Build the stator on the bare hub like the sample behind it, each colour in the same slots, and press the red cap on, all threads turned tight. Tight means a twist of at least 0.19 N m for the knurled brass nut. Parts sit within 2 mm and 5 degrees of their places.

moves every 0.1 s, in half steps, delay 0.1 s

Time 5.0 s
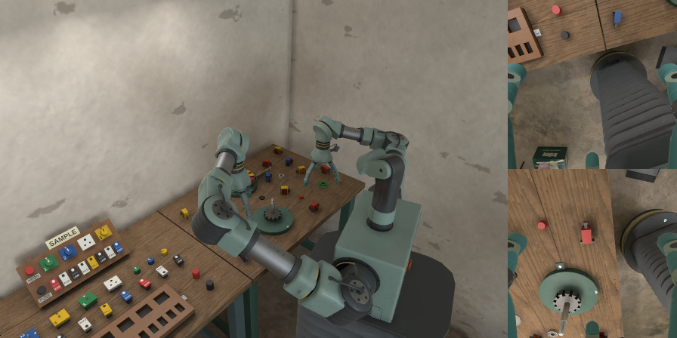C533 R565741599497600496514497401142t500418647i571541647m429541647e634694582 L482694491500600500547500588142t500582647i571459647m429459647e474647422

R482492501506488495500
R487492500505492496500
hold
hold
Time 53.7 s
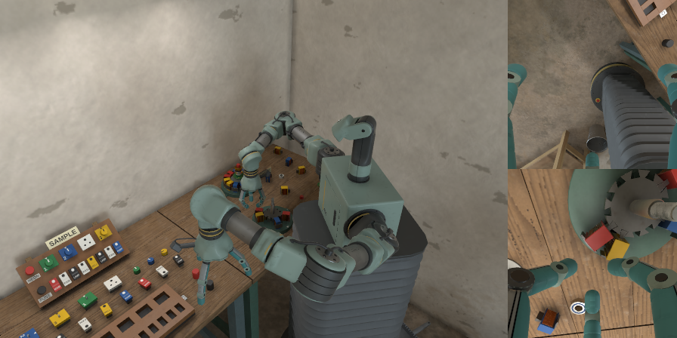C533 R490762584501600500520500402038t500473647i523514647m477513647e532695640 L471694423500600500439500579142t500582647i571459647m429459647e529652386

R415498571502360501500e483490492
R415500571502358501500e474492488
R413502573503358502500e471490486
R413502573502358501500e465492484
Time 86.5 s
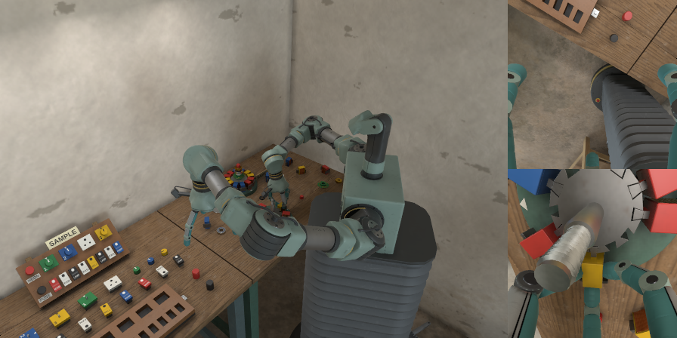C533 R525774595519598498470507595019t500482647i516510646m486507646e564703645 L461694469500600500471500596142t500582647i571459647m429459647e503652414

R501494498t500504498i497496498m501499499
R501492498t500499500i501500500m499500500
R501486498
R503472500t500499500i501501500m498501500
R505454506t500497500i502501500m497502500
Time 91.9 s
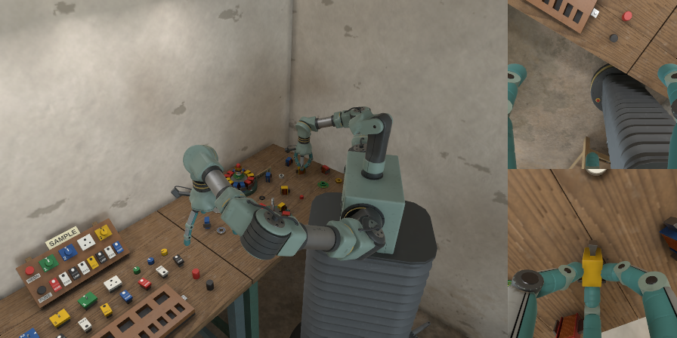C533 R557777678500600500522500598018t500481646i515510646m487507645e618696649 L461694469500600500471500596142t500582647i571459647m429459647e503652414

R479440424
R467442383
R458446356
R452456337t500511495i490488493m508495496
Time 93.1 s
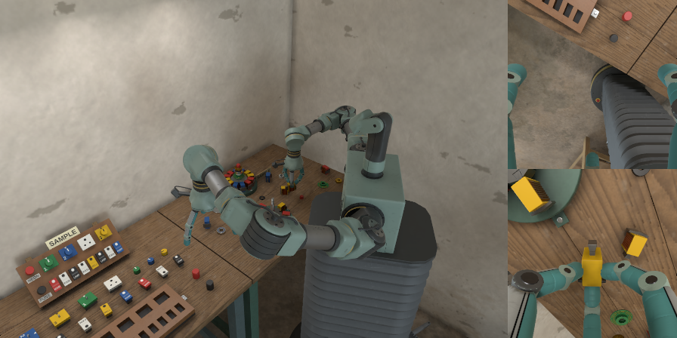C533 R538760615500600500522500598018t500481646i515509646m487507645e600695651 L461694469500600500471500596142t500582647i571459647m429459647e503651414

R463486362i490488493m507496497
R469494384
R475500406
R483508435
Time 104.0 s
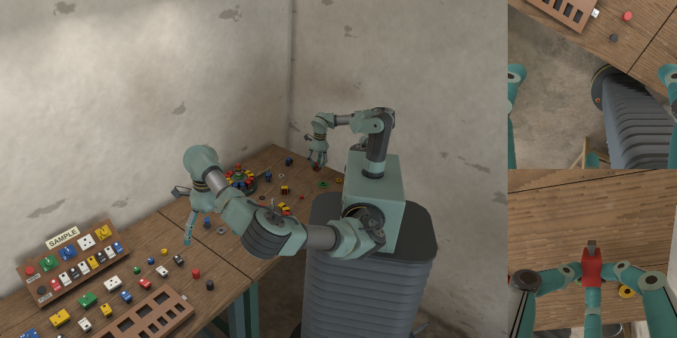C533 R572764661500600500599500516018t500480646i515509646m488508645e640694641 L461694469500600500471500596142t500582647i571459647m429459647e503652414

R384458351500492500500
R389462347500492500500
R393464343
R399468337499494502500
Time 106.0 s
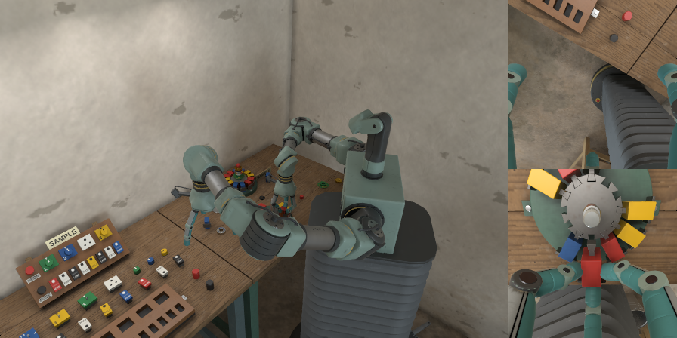C533 R526762571500600501596500529018t500480646i515509646m488508645e549701637 L461694469500600500471500596142t500582647i571459647m429459647e503652414

hold
hold
hold
R504502498
R505510496500502500500
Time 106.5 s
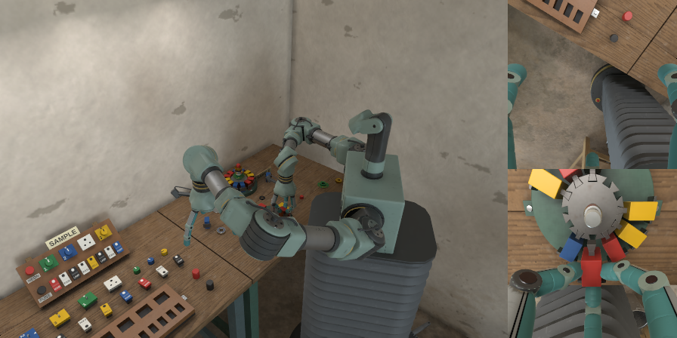C533 R526762571500600500596500529018t500480646i515509646m488508645e549701637 L461694469500600500471500596142t500582647i571459647m429459647e503652414

R505520496
R505526496
R504526498
R501520498
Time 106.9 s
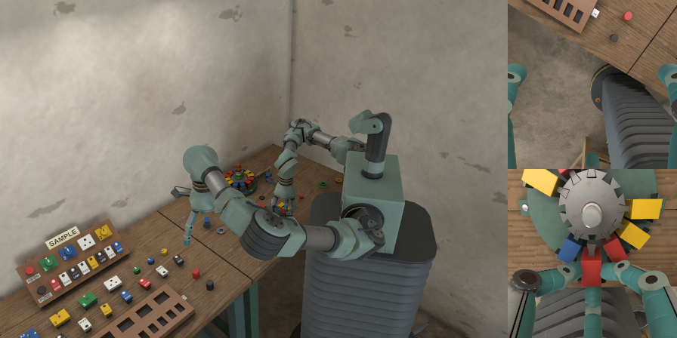C533 R527765571500600500596500528018t500480646i515509646m488508645e549703637 L461694469500600500471500596142t500582647i571459647m429459647e503652414

hold
hold
R503500500
hold
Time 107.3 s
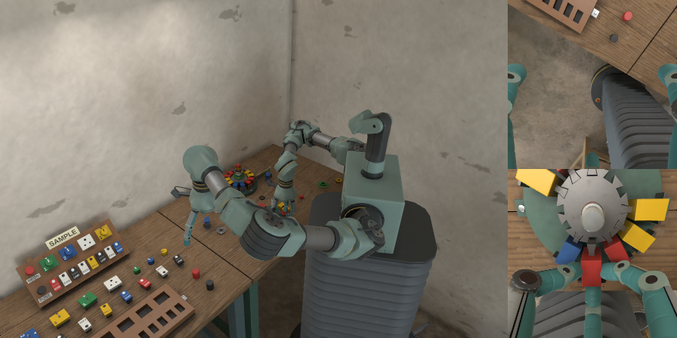C533 R527767571500600500596500528018t500480646i515509646m488508645e549705637 L461694469500600500471500596142t500582647i571459647m429459647e503652414

Rt501511495m507497496
hold
hold
R503500500
R503502500
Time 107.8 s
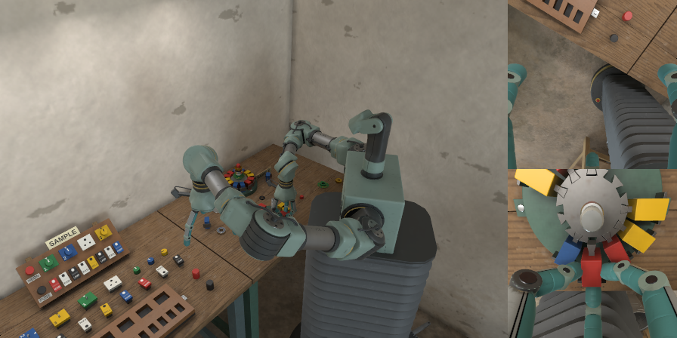C533 R527767571500600500596500528018t500481646i515509646m488508645e549705637 L461694469500600500471500596142t500582647i571459647m429459647e503652414

R503506500
R503510500
R502512501
R502512501t501511495i490490494m507497497
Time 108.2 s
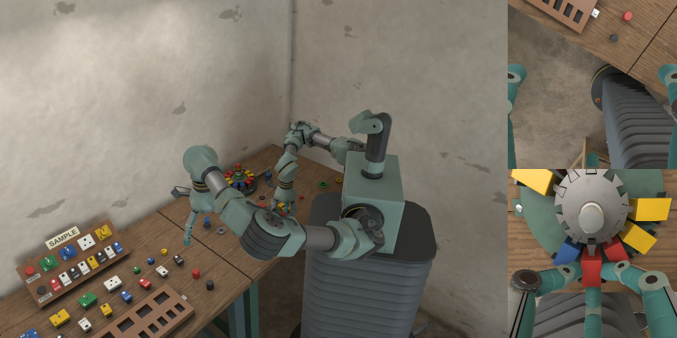C533 R527769571500600500596500528018t500481646i515509646m488508645e550706637 L461694469500600500471500596142t500582647i571459647m429459647e503652414

hold
hold
hold
hold
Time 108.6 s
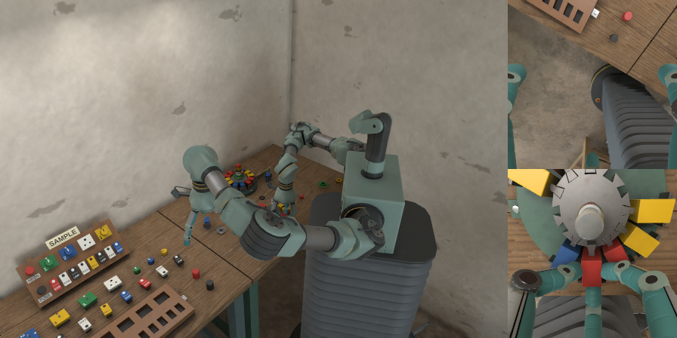C533 R527770571500600500596500528019t500481646i515509646m488509645e550707637 L461694469500600500471500596142t500582647i571459647m429459647e503652414

Rt501508497i492492495m506498498
R501494498t500503499i497497498m502499499
R501492498t500499500i501500500m499500500
R501486498
R501472498t500499500i501500500m499501500
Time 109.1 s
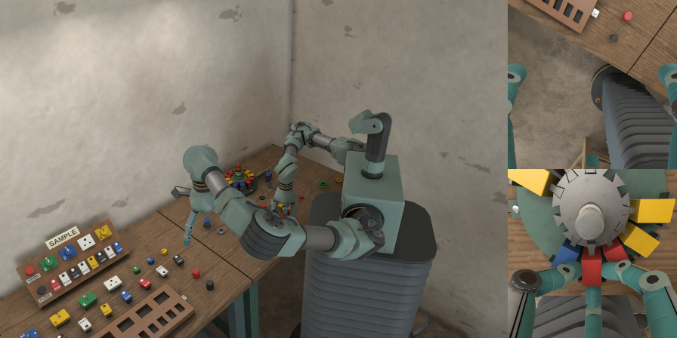C533 R527770571500600500596500528021t500480646i516510646m487509645e550707637 L461694469500600500471500596142t500582647i571459647m429459647e503652414

R500454500t500497500i503502500m495503500
R492422501500502500500t500494500i506504500m492504501
R474396501500506500500m492503501
R433394503500516500500i504502500m494502501
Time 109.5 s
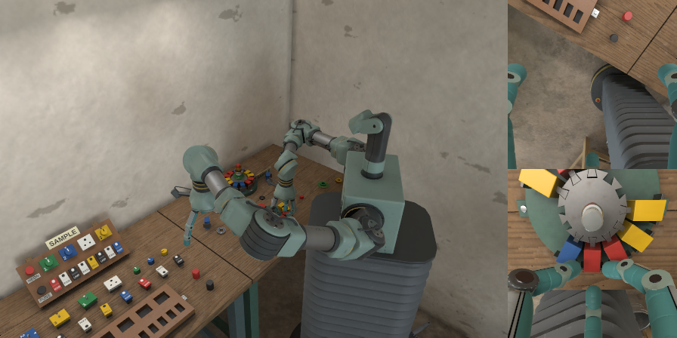C533 R526765571500600500596500528028t500476646i519511646m483511645e549703637 L461694469500600500471500596142t500582647i571459647m429459647e503652414

R389412505500528500500
R352448507500536500500
R330478507500542500500
R323502510500544500500
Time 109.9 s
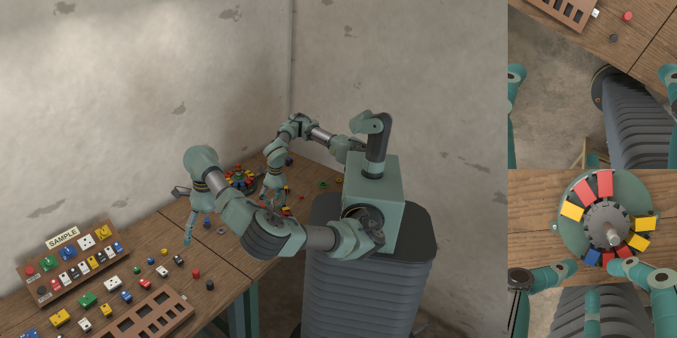C533 R513751572500600500599500517037t500473646i523513646m477513646e544694634 L461694469500600500471500596142t500582647i571459647m429459647e503652414

R320516510502544501500
R320526510500544503500
R323534510500544503500
R326540509500544503500
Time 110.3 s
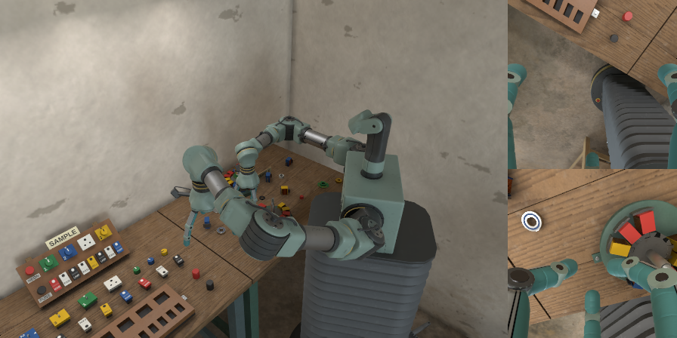C533 R485752573501600500600499494037t500473646i523513646m477513646e533694624 L461694469500600500471500596142t500582647i571459647m429459647e503652414

R333542510500542503500
R348544509502538504500
R367544508502534504500
R392548507502528504500
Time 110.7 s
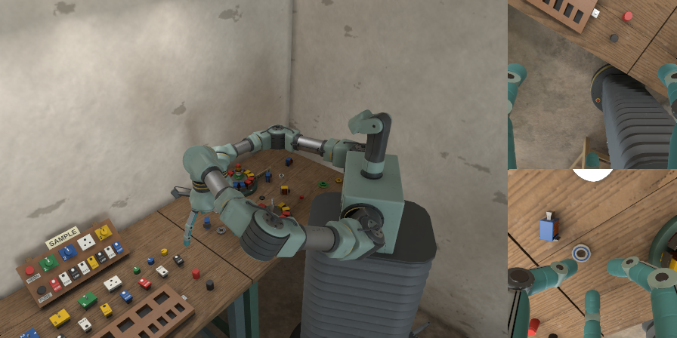C533 R459758574501600499596499472037t500473646i523513646m477513646e521697609 L461694469500600500471500596142t500582647i571459647m429459647e503652414

R416550505500522503500
R446550505502514501500
R472544504502508501500
R490530503
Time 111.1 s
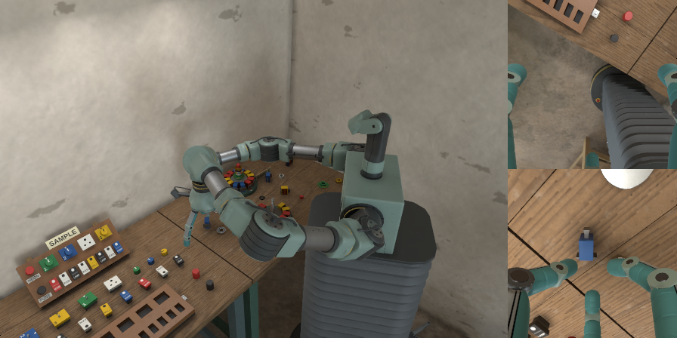C533 R443765575500600499591500459037t500473646i523513646m477513646e512701592 L461694469500600500471500596142t500582647i571459647m429459647e503652414

hold
hold
hold
hold
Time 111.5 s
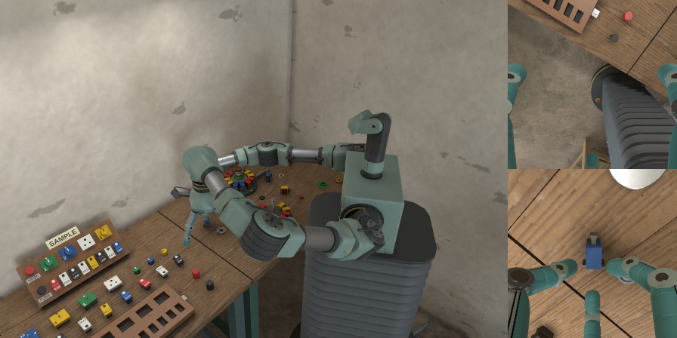C533 R441769575500600500591500458037t500473646i523513646m477513646e511703588 L461694469500600500471500596142t500582647i571459647m429459647e503652414

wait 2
R506498502
R508496503
hold
R508496503
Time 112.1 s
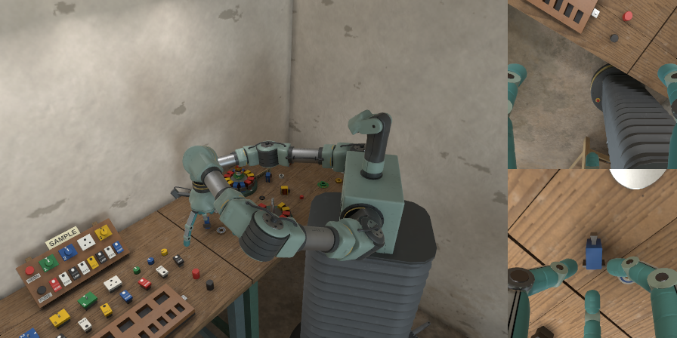C533 R441770575500600500591501458037t500473646i523513646m477513646e511703589 L461694469500600501471500596142t500582647i571459647m429459647e503652414

hold
hold
hold
R507508500t500502500i499499500m501499500
R507520500500502500500i497499499m503498499
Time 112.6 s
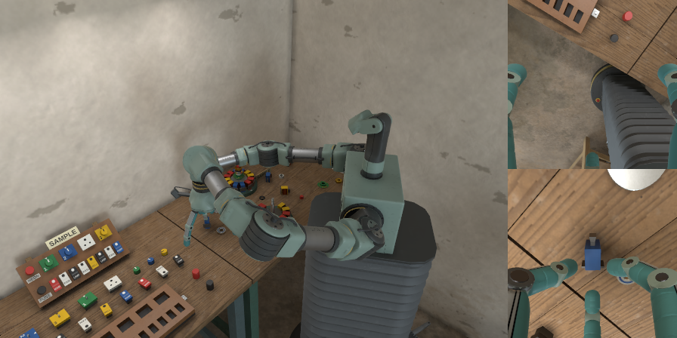C533 R442769575500600500591501458037t500473646i523513646m477513646e512703589 L461694469500600500471500596142t500582647i571459647m429459647e503652414

R506534502t500505498i493496497m508495497
R506542502t500501500i498499500m502499500
R506540502t500504499i495497499m505497499
R506532502t500499501i501501501m499501501
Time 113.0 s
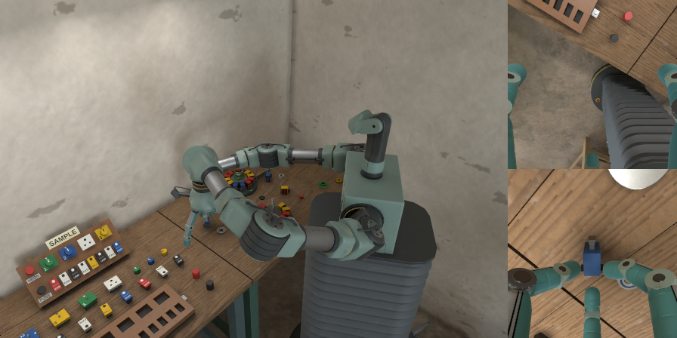C533 R442774575500600500590500457027t500477645i518511645m482510645e512706588 L461694469500600500471500596142t500582647i571459647m429459647e503652414

Rt500504499i496498499m505497498
R504508501500498500500t500502501i499499501m502499501
Rt500503501i499499502
Rt500499500i500499500m500500501
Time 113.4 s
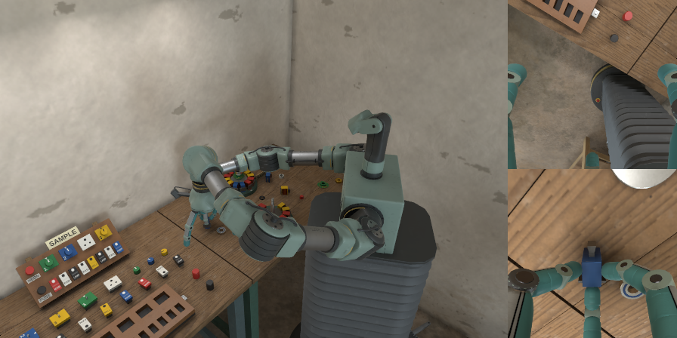C533 R442778576500600500590500457023t500479646i517510645m484509645e512708587 L461694469500600500471500596142t500582647i571459647m429459647e503652414

Rt500504498i494496497m505497497
Rt500507496i490494494m509495495
Rt500505498i493496497m506497497
Rt500506498i493495497m506497498
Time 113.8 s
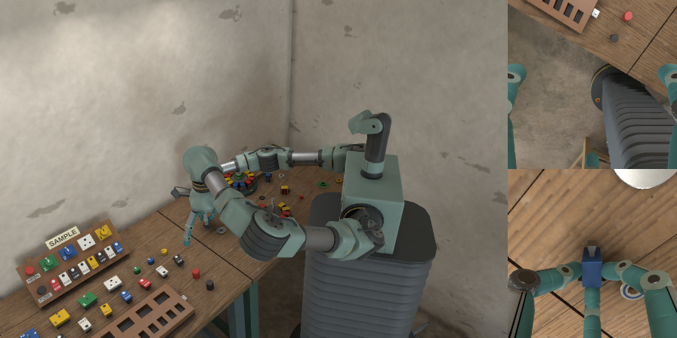C533 R442778576500600500591500458020t500480645i516509645m486508645e512709587 L461694469500600500471500596142t500582647i571459647m429459647e503652414

hold
hold
R507480500
R513464500
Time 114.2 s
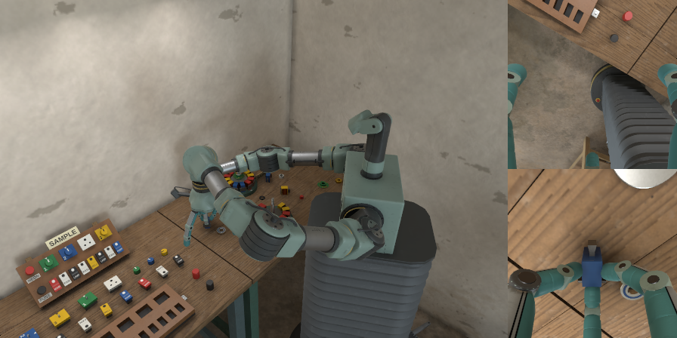C533 R442778576500600500591500458020t500480646i515510645m486508645e512709587 L461694469500600500471500596142t500582647i571459647m429459647e503652414

R535448496500504500500
R558444493500506500500
R582444491500510500500t500507497i492494495
R606450489500514500500t500508497i491493495m506497497
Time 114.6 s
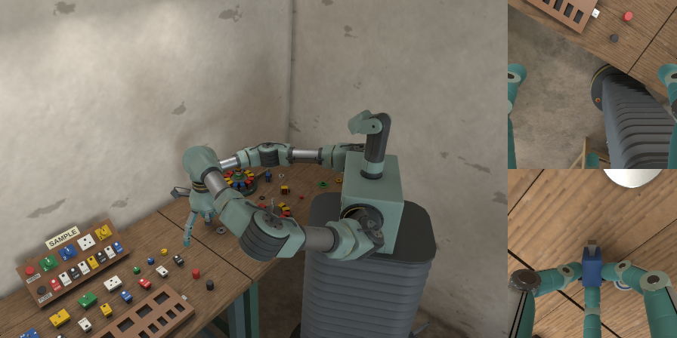C533 R445773575500600501590500457019t500480646i515510645m487508645e514705594 L461694469500600501471500596142t500582647i571459647m429459647e503652414

R625456486498516499500t500509496i490492494m508496496e558494603
R643460482498518499500i490491494e565502601
R663462479498520499500
R674464478498522499500
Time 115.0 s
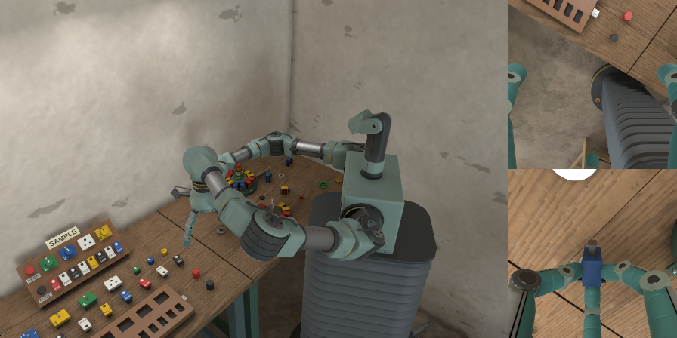C533 R462766573500600500587501450019t500481645i515510645m487508645e522703610 L461694469500600501471500596142t500582647i571459647m429459647e503652414

R682466476498524499500
R677470477498524499500
R663474479500522497500
R640482483500518497500
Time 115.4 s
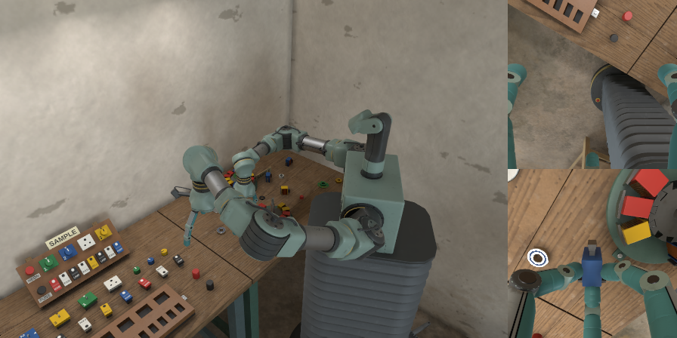C533 R488761570499600500580501440019t500481645i515509645m487508645e533704624 L461694469500600501471500596142t500582647i571459647m429459647e503652414

R616490485500516497500
R588502489
R559512492498508499500
R532514494500504500500
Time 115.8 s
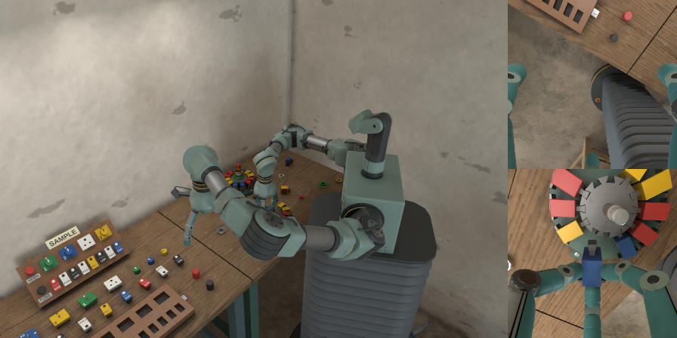C533 R507759567500600500574500433018t500481645i515509645m487508645e540706629 L461694469500600500471500596142t500582647i571459647m429459647e503652414

R515512496
hold
hold
Rt500509496i489490493
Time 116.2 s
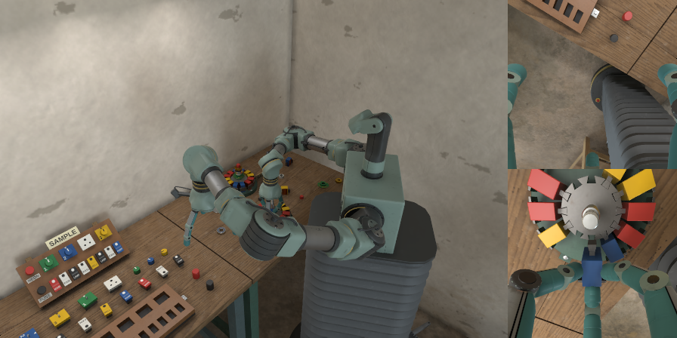C533 R511762567500600500573500432018t500481645i515509645m487508645e541708630 L461694469500600500471500596142t500582647i571459647m429459647e503652414

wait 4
R500498500m506497497
hold
hold
R501496498
hold
hold
R500502497
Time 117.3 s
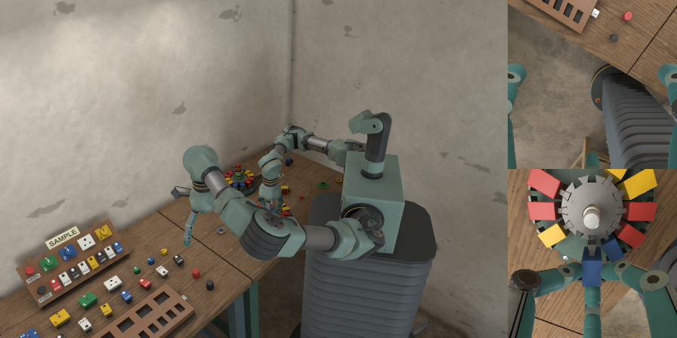C533 R511762567500600500573500432018t500481646i515509645m487508645e541708630 L461694469500600500471500596142t500582647i571459647m429459647e503652414

R499510494
R501520496
R502526497
R503524500
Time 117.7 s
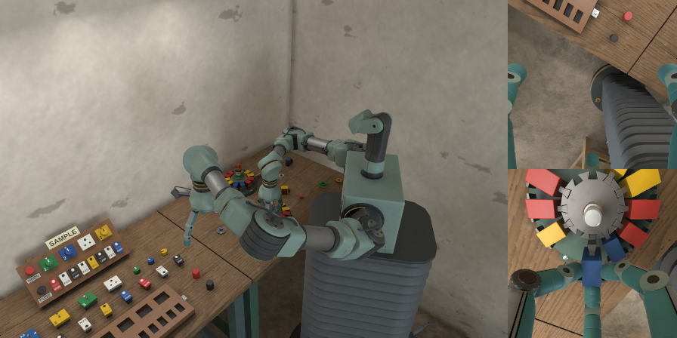C533 R510764566500600500573500432018t500481646i515509645m487508645e540709629 L461694469500600500471500596142t500582647i571459647m429459647e503652414

R503518500
R500510500t500510496i489489493
hold
hold
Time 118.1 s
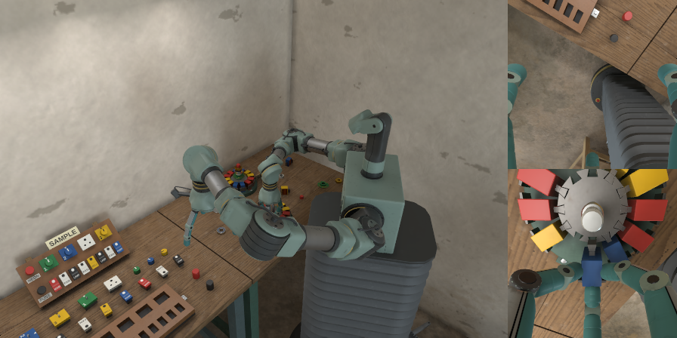C533 R510767566500600500573500432018t500481646i515509645m487508645e541711629 L461694469500600500471500596142t500582647i571459647m429459647e503652414

R503498500m505497498
hold
hold
hold
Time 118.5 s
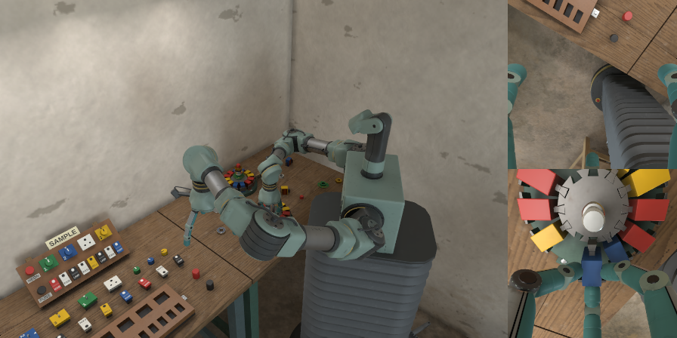C533 R510767566500600500573500432019t500481646i515509645m487507645e541711629 L461694469500600500471500596142t500582647i571459647m429459647e503652414

hold
R503500500500502500500
R503502500
R503508500
R503510500
R503512500
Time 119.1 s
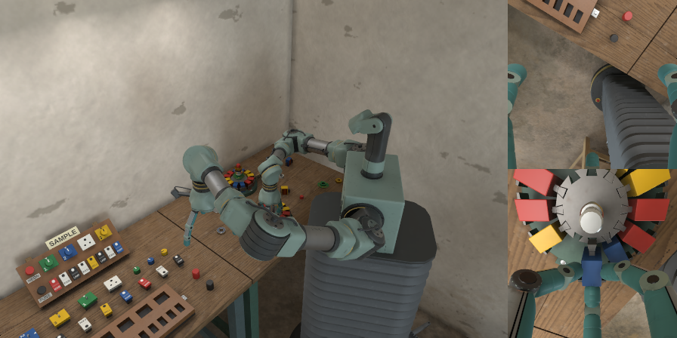C533 R510768566500600500572500431019t500481646i515509645m487507645e541712629 L461694469500600500471500596142t500582647i571459647m429459647e503652414

R502510501
R502508501
hold
hold
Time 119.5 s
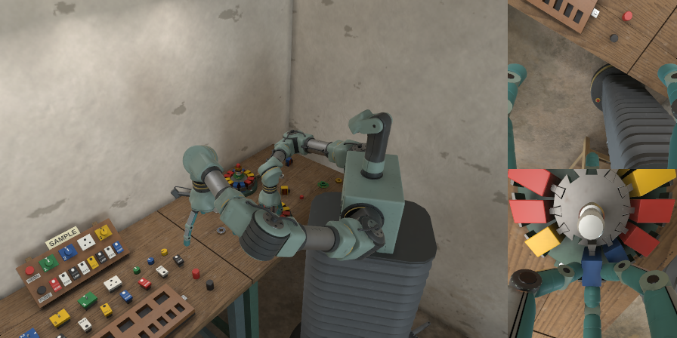C533 R510770566500600500572500431019t500481646i515509645m487507645e541713629 L461694469500600500471500596142t500582647i571459647m429459647e503652414

hold
R503496500
hold
Rt500508496i491492494m504498498
Rt500503499i497497499m501499500
R503494500t500499500i501500500m499500500
R503492500t500498500i502501500m498501500
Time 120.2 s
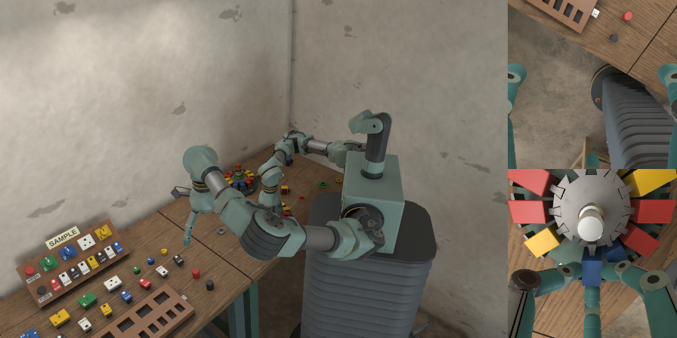C533 R510770566500600500572500431020t500480646i516510646m486508646e541713629 L461694469500600500471500596142t500582647i571459647m429459647e503652414

R503486500t500501500i500500499m500500499
R503474500t500498500i502501500m497502500
R502456501t500495500i505503501m492505501
R502424507502504501500t500494500i506503501m492505501
